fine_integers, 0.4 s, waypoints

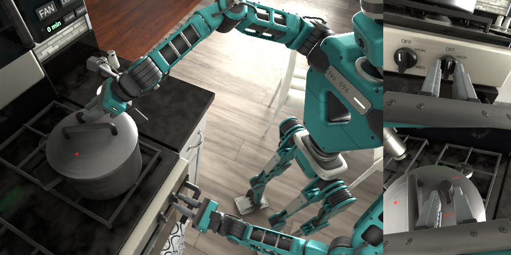R 746 -172 1147, 74 -19 -64, -25 -97 0, 26. L 557 20 847, 70 -71 0, -71 -70 0, 24. Camera 640 325 1664, -21 -57 -79, -95 30 4
74596,-17190,114689,27300,-3496,12815,2563,55687,1994,84720,17569,-7323,17572,2400

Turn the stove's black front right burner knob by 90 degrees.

71807,-17373,118118,27649,-2684,12839,4563,55811,1854,84707,17586,-7325,17573,0
